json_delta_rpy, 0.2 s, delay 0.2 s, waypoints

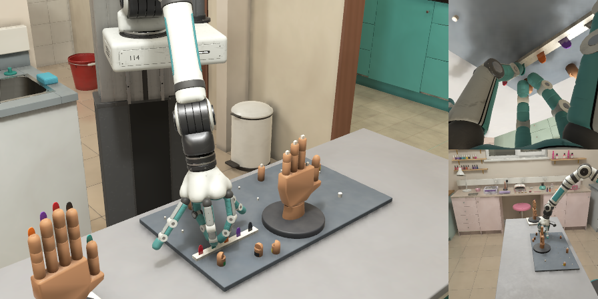R 692 7 50, 23 8 -97, 91 34 24, 13, tips 0 -14 147, 110 -36 132, 8 11 147, -10 13 147, -113 -37 129. Base. Camera 1578 -270 685, -86 29 -43, 32 95 1

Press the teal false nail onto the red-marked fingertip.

{"arm": {"position": {"x": -0.1, "y": -0.9, "z": -6.0}, "rotation": {"roll": 0.2, "pitch": 0.2, "yaw": 0.0}, "grip": 0.00, "thumb": {"thumb_x": 0.0, "thumb_y": 8.0, "thumb_z": 0.1}, "index": {"index_x": 2.2, "index_y": -0.6, "index_z": -2.2}, "middle": {"middle_x": -6.1, "middle_y": -7.7, "middle_z": 1.8}, "ring": {"ring_x": 4.4, "ring_y": -6.1, "ring_z": 0.2}, "little": {"little_x": -0.5, "little_y": -0.2, "little_z": -0.6}}, "base": {"forward": 0.0, "left": -0.1, "turn_left": 0.0}}
